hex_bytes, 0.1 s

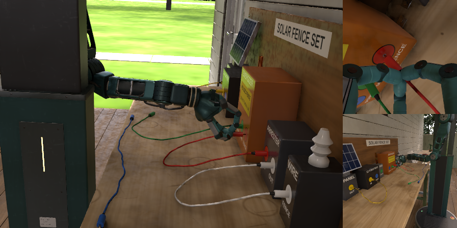R 202 395 1019, 68 73 1, -73 68 -1, 1, tips 0 -5 133, 9 5 137, -9 5 138. Base. Camera 469, 1 32 95, 100 -5 0

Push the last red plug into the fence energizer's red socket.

8007F4803800800800FF58008008007F37F37EB80D7F37EC800800800
